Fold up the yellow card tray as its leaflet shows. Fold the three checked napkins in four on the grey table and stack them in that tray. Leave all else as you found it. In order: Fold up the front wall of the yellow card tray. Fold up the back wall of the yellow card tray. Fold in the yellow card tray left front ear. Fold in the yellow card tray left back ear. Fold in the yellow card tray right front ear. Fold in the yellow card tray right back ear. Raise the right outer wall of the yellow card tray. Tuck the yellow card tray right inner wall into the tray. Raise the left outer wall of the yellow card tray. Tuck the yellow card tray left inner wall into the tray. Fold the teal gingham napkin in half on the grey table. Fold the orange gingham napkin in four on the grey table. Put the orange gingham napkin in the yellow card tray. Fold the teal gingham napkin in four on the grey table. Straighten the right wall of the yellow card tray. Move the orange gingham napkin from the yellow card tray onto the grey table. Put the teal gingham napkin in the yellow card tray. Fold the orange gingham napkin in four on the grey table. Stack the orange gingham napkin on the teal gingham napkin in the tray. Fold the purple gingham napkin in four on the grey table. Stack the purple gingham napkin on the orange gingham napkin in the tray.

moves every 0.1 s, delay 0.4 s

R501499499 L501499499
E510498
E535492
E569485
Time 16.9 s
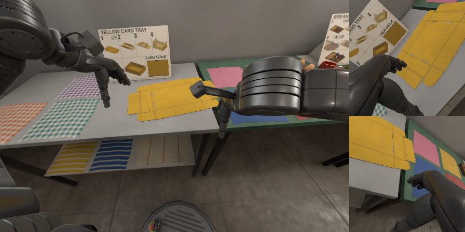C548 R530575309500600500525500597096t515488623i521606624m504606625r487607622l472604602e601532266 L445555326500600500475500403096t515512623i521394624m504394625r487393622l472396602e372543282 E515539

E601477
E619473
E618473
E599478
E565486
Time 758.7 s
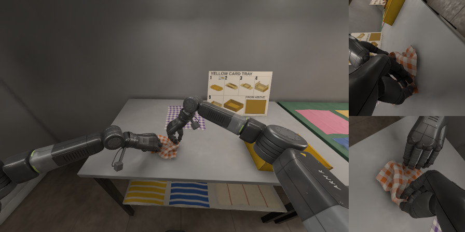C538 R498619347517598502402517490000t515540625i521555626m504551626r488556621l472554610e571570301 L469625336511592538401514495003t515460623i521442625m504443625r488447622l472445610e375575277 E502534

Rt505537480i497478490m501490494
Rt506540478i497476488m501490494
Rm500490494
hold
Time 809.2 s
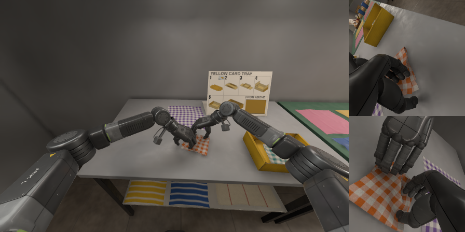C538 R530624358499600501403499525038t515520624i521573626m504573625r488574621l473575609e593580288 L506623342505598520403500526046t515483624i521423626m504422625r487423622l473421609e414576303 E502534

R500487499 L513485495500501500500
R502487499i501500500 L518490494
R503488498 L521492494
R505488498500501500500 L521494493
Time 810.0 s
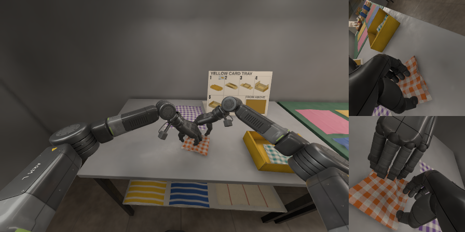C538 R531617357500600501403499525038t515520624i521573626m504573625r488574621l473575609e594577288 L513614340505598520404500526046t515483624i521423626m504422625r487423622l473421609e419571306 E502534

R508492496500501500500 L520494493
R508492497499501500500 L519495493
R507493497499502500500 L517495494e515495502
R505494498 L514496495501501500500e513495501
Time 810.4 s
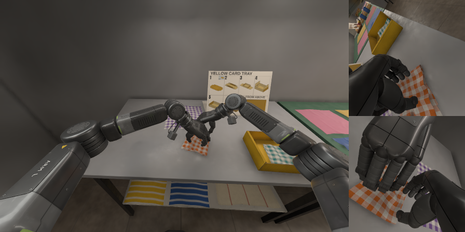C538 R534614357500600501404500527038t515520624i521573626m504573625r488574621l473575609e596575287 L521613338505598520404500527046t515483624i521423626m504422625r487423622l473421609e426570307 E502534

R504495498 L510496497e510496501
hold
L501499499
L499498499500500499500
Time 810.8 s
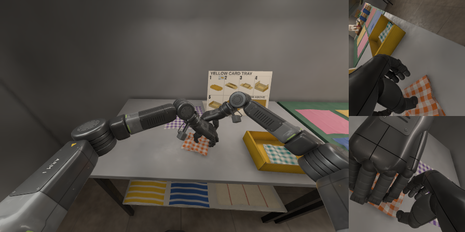C538 R537611356500600500404500529038t515520624i521573626m504573625r488574621l473575609e598574285 L529611336505598520404499528046t515483624i521423626m504422625r487423622l473421609e433569308 E502534

hold
hold
R499501498t500502500i500498500m500499500r500497500l500497500 L499502499t500495500i500505500m500505500r500505500l500505500
R499504497500501500500t500509498i499494499m500497499 L499505499500501500500
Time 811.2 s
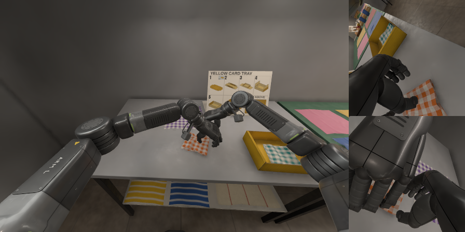C538 R539610356500600500404500529038t515520624i521573626m504573625r488574621l473575609e599574285 L532610335505598520404499529046t515483624i521423626m504422625r487423622l473421609e435567308 E502534

R500507496t500502500i500497500m500498500r500499500 L499508499t500495500i500506500r500505500l500505500
R500509496500502500500t500506499i500496499m500498499r500499500 L500509499501502500500t501500500i500501500m500499500r500503500l500503500
R500511495501502500500t501514497i500492498m500496499 L500511499501502500500t501491499i500505499m500502500r500502500
R499513495500502500500t500499500i500501500m500499500 L500512499501503500500t500499500i500502500
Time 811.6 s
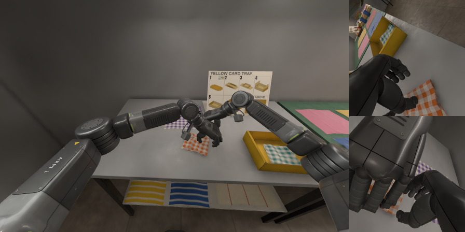C538 R539610356500600500404500529037t515521624i521573626m504573625r488573621l473575609e599574285 L532610335506598520404500529044t515483624i521424626m504423625r487424622l473422609e435568308 E502534

R500513496500502500500 L499513499501502499500t500494499i500504499m500502500
R499513497t499491502 L499513499t501484496i500509498m500505499
R499512497e501502498 L498512500t500501500i500499500m500501500
R499511498 L499511499
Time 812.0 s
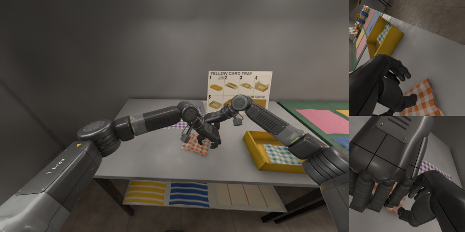C538 R539614354500600500405500531024t515529623i521566624m504570624r488571621l473573609e600576283 L533614335506598521405500531035t515478624i521429625m504426625r487429622l473427609e436570308 E502534

R500508499 L499509499
R500507499 L500506499
L499502499
R499500499 L499500499
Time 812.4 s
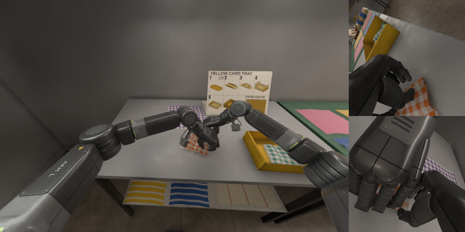C538 R539620353500600500406500533030t515524624i521569625m504570625r488571621l473573609e601578282 L533620335507597521406500533018t516466622i521436624m504431624r487429622l473427609e435574307 E502534

hold
hold
R499499499 L499500499
R499500499 L499501499
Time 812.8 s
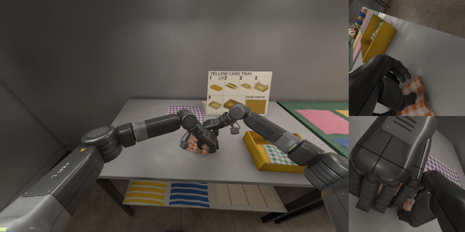C538 R539624353500600500406500533031t515524624i521569625m504570625r488571621l473573609e601579281 L533623335507597521406500533031t515476624i521430625m504430625r487429622l473427609e436576307 E502534

R499502499 L500502500
R499502499 L500502500
R499502499 L499502500
R499502499 L499502500
L499503500
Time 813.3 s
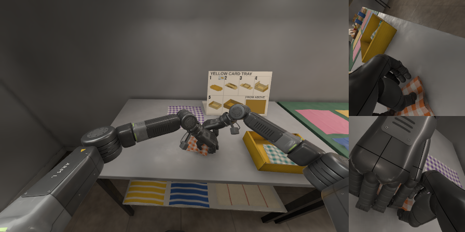C538 R539624353500600500406500533031t515524624i521569625m504570625r488571621l473573609e601579281 L533624336507597521406500533031t515476624i521430625m504430625r487429622l473427609e436576307 E502534

Rm500501501 Lt500501501
R499502499 Li501499501
Rr500500501 L498502500
Ri500501500
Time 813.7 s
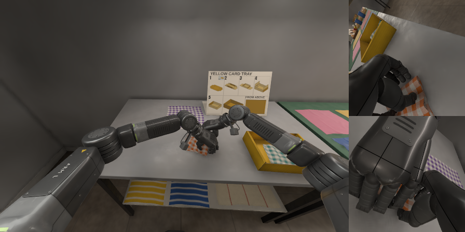C538 R539625353500600500406500533031t515524624i521569625m504569625r488571621l473573609e601580281 L533625336508597521406500533031t515476624i521430625m504430625r487429622l473427609e436576307 E502534

Rm500502501
hold
Li500498500
Ri500501501
Rt500503500i500499501m500499501r500496500l500497500 Lt500497500i500503500m500502500r500503500l500503500
R499502499t500505500i500496500m500496500r500494500l500495500 Lt500494500i500504500m500504500r500505500l500505500
R498502500i500494500m500496500r500494500l500495500 L497502500i500505500m500504500r500505500
R497502500t500504500i500494500m500495500r500494500l500495500 L496502501t500494500i500506500m500504501r500505500l500505500
Rt500504500i500494500m500496500r500494500l500495500 L494502501t500495500i500506500m500504501r500505500l500505500
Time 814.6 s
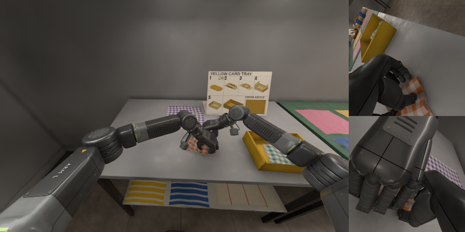C538 R539625354499600501406499533031t515524624i521570625m504569625r487570622l473573609e601580282 L533625336508597521406500533031t515476625i521431625m504430625r487429622l473427609e436577307 E502534

R498502499t500504500i500494500m500496500r500494500l500495500 L495502501t500495500i500506500m500505500r500505500
R497502500t500504500i500493500m500496500r500494500l500495500 L495503501t500495500i500507500m500506500r500505500l500505500
R497502500t500505500i500493499m500496500r500494500l500496500 L495503501t500495499i500508499m500506499r500505500l499505500
R497502500t500506500i500492499m500496500r500494500l500496500 L494503501t500494500i500509499m500506500r500505500
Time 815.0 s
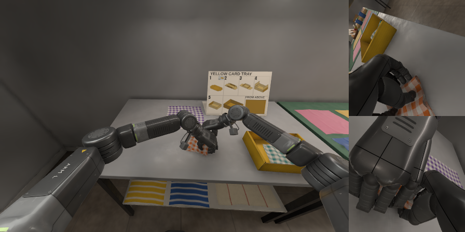C538 R538625354499600500406499533021t515528624i521565626m504564625r487563622l473567609e600580282 L533624336508597521406501533022t515471625i521434626m504434625r487435622l473432609e436577307 E502534

R497502500t500506499i500493499m500496500r500494500l500495500 L494502501t500495500i500508499m500506500r500505500l500505500
Rt500507499m500496500r500494499 Lt500496500i500507499m500505500r500506500l500505500
R498502499t499507499i500494499m500496500r500494499l500495500 L496502500t500494499i500508499m500506499r500506500l500505500
Rt499503499i500494499m500496500l500495500 L496502500t501493499i500508499m500507499r500506500l500505500
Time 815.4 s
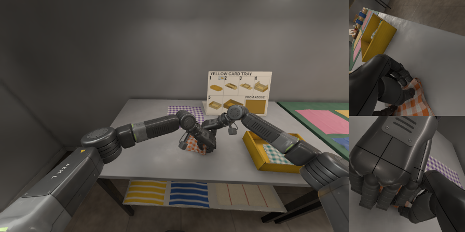C538 R537625354499600500406499533012t515532625i521559626m504559625r487556622l473561609e600580283 L532624337508597521406501533010t515465625i521439626m504440626r487441622l473439609e435577307 E502534

R499502499500500499500t499500499i500494499m500495500l500495500 Lt501492499i500508498r500505500l500505500
Rm500495500l500495500 L497503500t501497499i500508497m500506499l500505500
Rm500495500 Lt503482493i499512495m501505497
Rt500508498i499496498m500499499 Lt505468486i498519492m501508495
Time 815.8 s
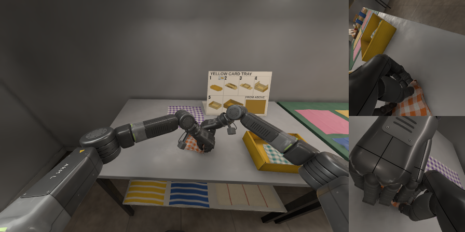C538 R537625354499600500406499533003t516536625i521553626m504554625r487549621l472556609e599580283 L531624337508597521406501533002t514462625i521444626m504446626r487448622l472445609e434577307 E502534

Rt501523492i498489495m500496497 Lt507458478i497524489m502511494
Rt503536484i498482491m500493495
R500501500t504538481i498479490m501491495
Lm497512493
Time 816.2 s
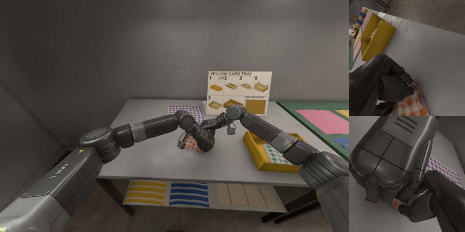C538 R536625354500600500406500533002t516533625i521550625m504550625r487547621l472550609e599580283 L531624337508597521406501533000t513462626i521447626m503449626r487452622l472450609e434577307 E502534

Ri498477489m501491495
Rt504536481m499490495 L497502499
Lm502512493
Rt504537480i497477488
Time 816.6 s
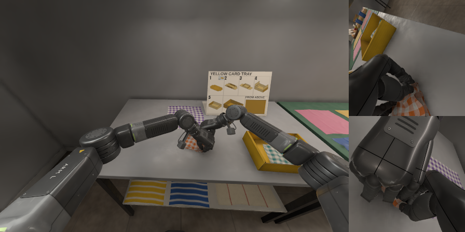C538 R536625354500600500406500533000t516537624i520551626m504549625r487546621l472549609e599580283 L531624337508597522406500533000t515459625i523448626m509448627r487453622l472451609e434577307 E502534

Li496524489
hold
R500500499 L498500499
R500497500 L497498499500500501500
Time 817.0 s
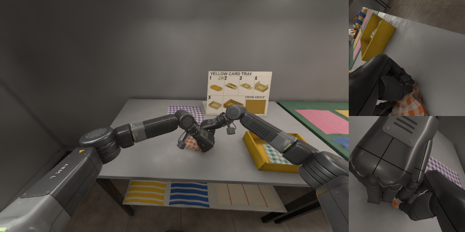C538 R536625355500600500406500533000t516537624i521550626m504549625r487546621l472549609e599580283 L531624337508597521406500533000t513458624i522448626m501449626r487452622l472451609e434577307 E502534

R501494500 L497495499
R500492500 L497492498
R500490499 L497490498
R499489500500501500500i497476488 L497489498t508462479
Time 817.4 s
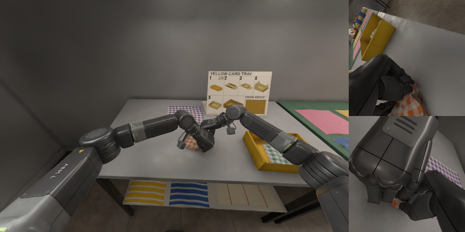C538 R536624354500600500406500533000t516538624i521551626m504549625r487546621l472549609e599580283 L531624337508597521406500533000t512458624i522448626m501449626r487452622l472451609e434577307 E502534

R499489500 L497489499500500501500m504512494
R498489501501500501500 L497490499500501502500
R497489501 L497490499
R497489501501500502500 L496490499500500502500m498515492
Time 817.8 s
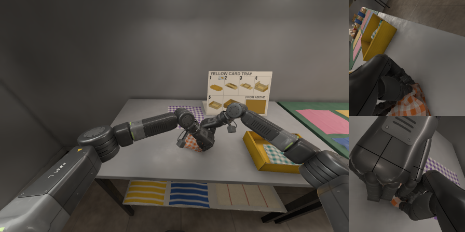C538 R536622354500600500406500533000t516538624i521551626m504549625r487546621l472549609e599579283 L530622337507597521406499533000t512458624i522448626m501448626r487452622l472451609e434575307 E502534

R497489501 L496490499
R497489501501500502500 L496490499
R497490501 L496490499501500501500
R497491500501500501500 L496491499501500502500
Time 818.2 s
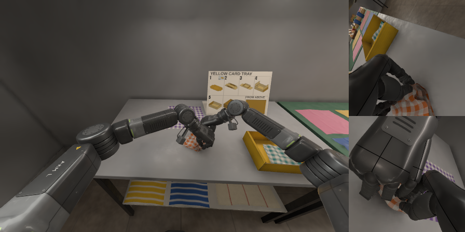C538 R536618354499600500406499533000t517539624i522552626m504549625r487546621l472549609e599578283 L529618337505597522406498534000t513457624i522449626m508446627r487452623l472451609e434573307 E502534

R498492500501500501500 L497493499
R499494500 L498495498
hold
hold
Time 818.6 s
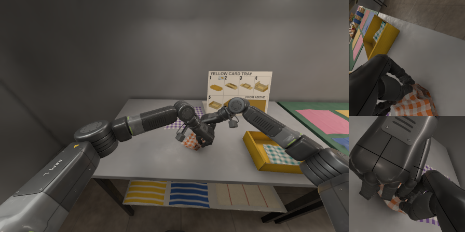C538 R534615355496600501406496534000t517539624i522552626m504549625r487546621l472549609e599577284 L528614337503597523406495534000t513457624i523449626m508446628r487452623l472451609e433571308 E502534

hold
R498495501 L497496499
R496492501 L495492500
R494488502 L493487501500500501500
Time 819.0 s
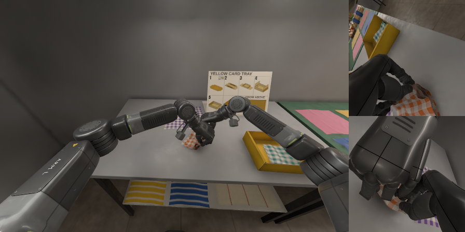C538 R534613355495600501406495533000t517539624i522552626m504549625r487546621l472549609e599577284 L527613337502597523406494534000t513457624i523449626m508446628r487452623l472451609e433569308 E502534

R493485502501500501500 L492485501
R492482502 L492482502
R491481502 L491481501500499501500
R491480501 L492479500e496486501
R493480500500500501500 L493479498500499501500e496486501
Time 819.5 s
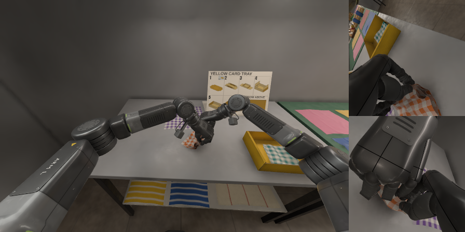C538 R533611355495600501406495533000t517539624i522552626m504549625r487546621l472549609e599576285 L526611338502597523406494534000t513457624i523449626m508446628r487452623l472451609e432568308 E502534

R495480497501498502500 L497479496501498502500e499485501
R497480495501496502500 L500479493501496503500e502485501
R499479493501495503500 L503479491501495503500e504484501
R501480492501495503500 L504481490501495503500t507465481i496522489m496514492e505484501
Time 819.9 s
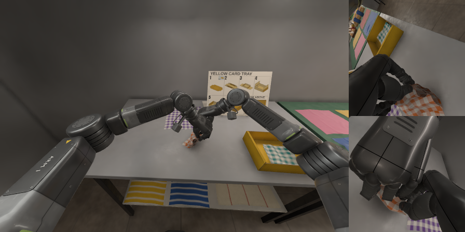C538 R530605356494600502406494533000t516539624i522552626m504549625r487546621l472549609e597573287 L523605339501597523406493533000t513457624i523449626m508446628r487452623l472451609e431564309 E502534

R502482491501495503500 L505482490501495503500t507464480m496515492
R502481490501495503500e506492497 L505482490501495503500t507465482i496522490
R503482489501495503500t504536481e506493496 L506483488500495502500t507473488i497517493m504511495
R504483488501495502500 L507484487500495502500t506481493i498513495m504509496
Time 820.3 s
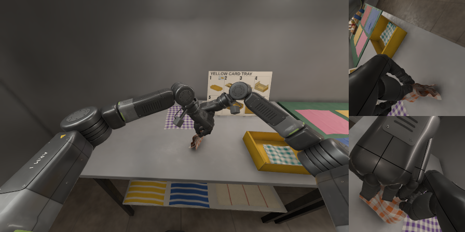C538 R528596355491600503405491529000t516539624i522551626m504549625r487546621l472549609e597571287 L523596337497597524405489529000t513457624i523449626m508446628r487452622l472451609e431558309 E502534

R505484487500495502500 L509485486500495502500
R506485487500495503500 L509486487501495503500
R506485487500495503500 L510486486501495503500m501510495
R507487486500495502500 L509486486501495502500
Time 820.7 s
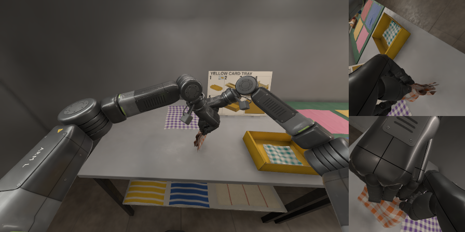C538 R529589351487599503404487523000t516539624i522551626m504549625r487546621l472549609e599568286 L525589333491596525404485522000t511457624i522450626m501447627r487452622l472451609e433551309 E502534

R506486487500495502500 L509487486500495502500
R505488488501495502500 L508489488500496502500
R504490490501496502500 L507491490500497502500
R503493492 L504493493500498501500
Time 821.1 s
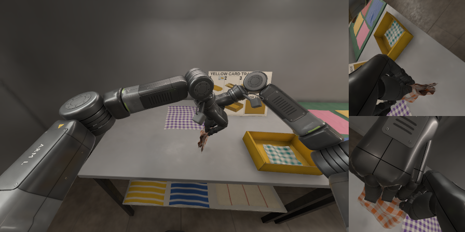C538 R532584347483599503403483516000t516539624i522552626m504549625r487546621l472549609e602568284 L529584328486596525403482516000t511457624i523450626m503446628r487452622l472451609e438546309 E502534

R501496495 L501495495500498500500
R499497498500499500500
hold
L499499499
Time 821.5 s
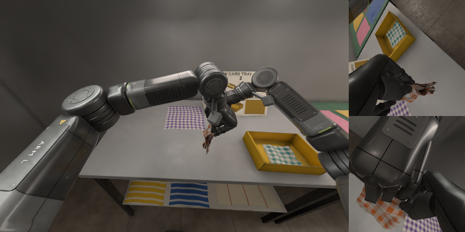C538 R534580343481598503402480510000t516539624i522552626m504549625r487546621l472549609e604567282 L532580324482595524403479511000t511457624i523450626m503446628r487452622l472451609e443542308 E502534

hold
hold
L499499499
R499499499
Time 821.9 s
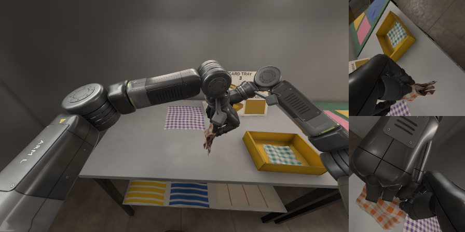C538 R535578341480598502402480509000t516539624i522552626m504549625r487546621l472549609e605567282 L533579323481595524403479508000t511457624i523450626m503446628r487453622l472451609e443541308 E502534

hold
hold
hold
hold
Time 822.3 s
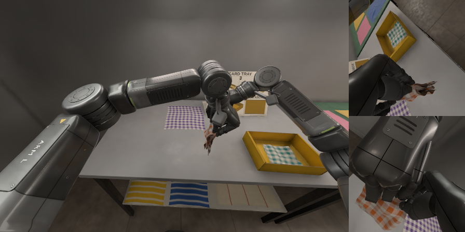C538 R535578341480598502402480508000t516539624i522552626m504549625r487546621l472549609e605567282 L533579323481595524403479508000t511457624i523450626m503446628r487453622l472451609e443541308 E502534

B500497500
B500489500
B500478500
B500467500
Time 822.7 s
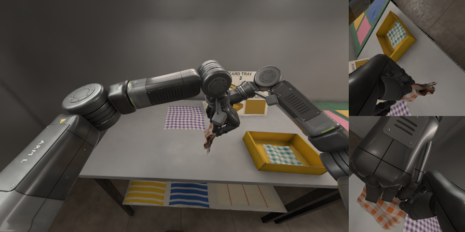C538 R535579341480598502402480509000t516539624i522552626m504549625r487546621l472549609e605567282 L533579323481595524403479509000t511457624i523450626m503446628r487453622l472451609e443541308 E502534

B501457500
B501450500
B501445500
B500442500
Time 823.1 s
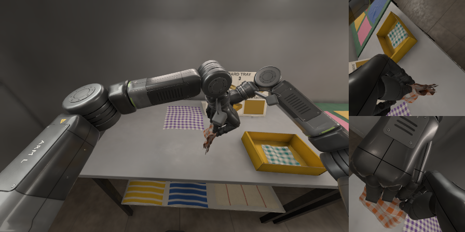C538 R535578341480598502402480509000t516539624i522552626m504549625r487546621l472549609e607567281 L534579323482595524403479509000t511457624i523450626m503446628r487453622l472451609e445541308 E502534

R499498499500500500500 B500440500
B500440500
B501443500
R497499499 B501447499
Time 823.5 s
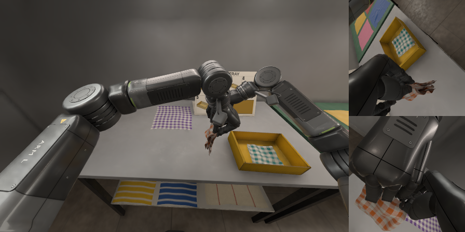C538 R535579341480598502402480509000t516539624i522552626m504549625r487546621l472549609e605567281 L533579323481595524403479509000t511457624i523450626m503446628r487453622l472451609e444541308 E502534

B501453499
B500461500
B500470501
B500481500
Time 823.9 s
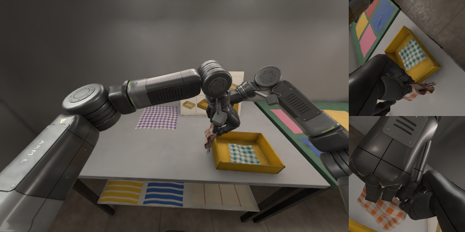C538 R535578341479598502403479509000t516539624i522552626m504549625r487546621l472549609e604567282 L533579323481595524403478509000t511457624i523450626m503446628r487453622l472451609e443541308 E502534

B500492500
hold
hold
R500499499
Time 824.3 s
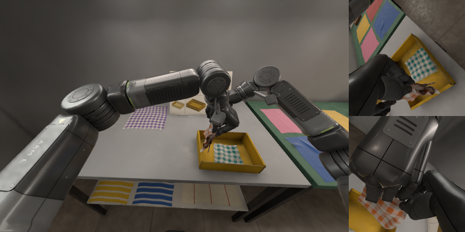C538 R534579341479598502403479509000t516539624i522552626m504549625r487546621l472549609e605567282 L532579323481595524403478508000t511457624i523450626m503446628r487453622l472451609e443541308 E502534

hold
hold
hold
hold
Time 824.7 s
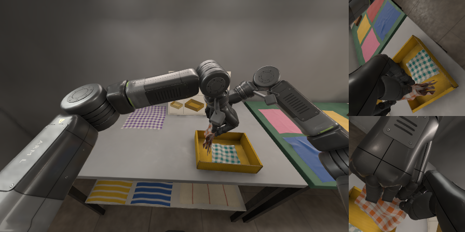C538 R534578341480598502402480509000t516539624i522552626m504549625r487546621l472549609e605567282 L532579323481595524403479508000t511457624i523450626m503446628r487453622l472451609e443541308 E502534

hold
L499499499
hold
R500499499
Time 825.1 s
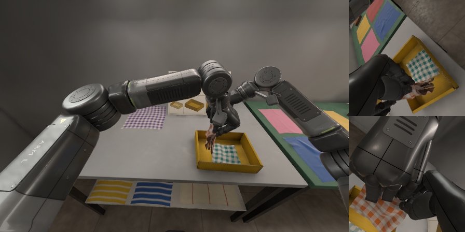C538 R535579341480598502403479509000t516539624i522552626m504549625r487546621l472549609e604567282 L533579323481595524403478509000t511457624i523450626m503446628r487453622l472451609e443541308 E502534

hold
hold
hold
hold
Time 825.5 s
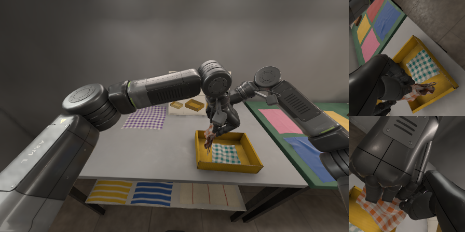C538 R535579341480598502402480509000t516539624i522552626m504549625r487546621l472549609e605567282 L533579323481595524403479509000t511457624i523450626m503446628r487453622l472451609e444541308 E502534

hold
hold
hold
hold
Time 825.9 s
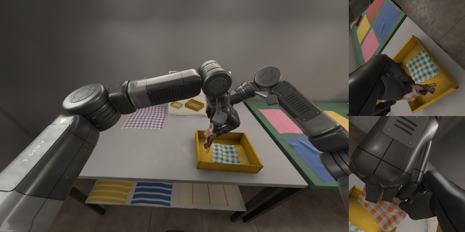C538 R535579341480598502402480509000t516539624i522552626m504549625r487546621l472549609e605567282 L533579323481595524403479509000t511457624i523450626m503446628r487453622l472451609e443541308 E502534

hold
hold
hold
hold
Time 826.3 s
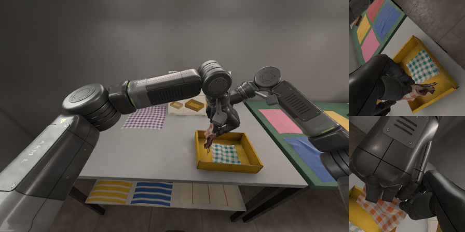C538 R535579341480598502402480509000t516539624i522552626m504549625r487546621l472549609e605567282 L533579323481595524403479509000t511457624i523450626m503446628r487453622l472451609e443541308 E502534

hold
hold
R499500499 L499500499
R499502499500500501500 L499502498500500501500
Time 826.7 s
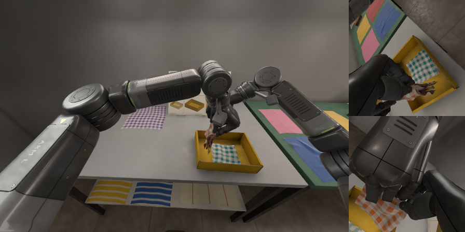C538 R535579341480598502402480509000t516539624i522552626m504549625r487546621l472549609e605567282 L533579323481595524403479509000t511457624i523450626m503446628r487453622l472451609e443541308 E502534

R500505498500500502500 L499505498500500502500
R500505498500500503500 L500505499501500503500
R500505499500500503500 L500505499
R500505499501500502500 L499505499501500502500
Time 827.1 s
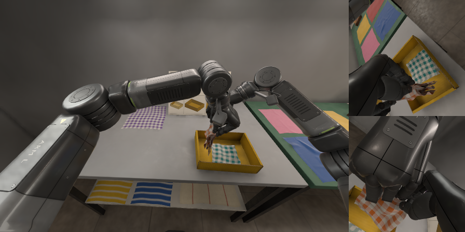C538 R535579341480598502402480509000t516539624i522552626m504549625r487546621l472549609e605567282 L533579323481595524403479509000t511457624i523450626m503446628r487453622l472451609e443541308 E502534

R500505499501500502500 L499506499500500502500
R499505498500500502500 L499505499500500502500
R499505499500500503500 L500505498500500502500
R499505499 L500505498501500502500
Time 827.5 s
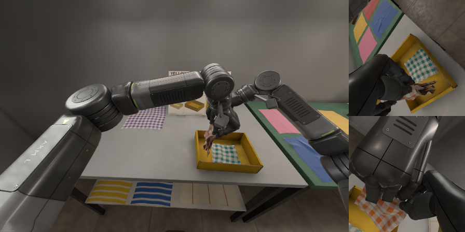C538 R535581341476597502403476509000t516539624i522552626m504549625r487546621l472549609e605570280 L534581323478595524403475508000t511457624i523450626m503446628r487453622l472451609e445541308 E502534

R500506499500500502500 L500505498501500502500
R500505498500499503500 L499505499500500502500
R500505499 L499506499500500502500e505496499
R499505499501500502500 L500506499500500503500
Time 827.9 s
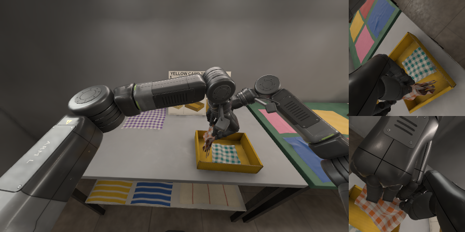C538 R535584341473596502404473509000t516539624i522552626m504549625r487546621l472549609e606572279 L533584323475594524404473508000t511457624i523450626m503446628r487453622l472451609e446542308 E502534

R499505499501500502500 L500504498
R500505498500500502500 L499504498
R500505499 L499505499
R499505499 L499505500501499501500
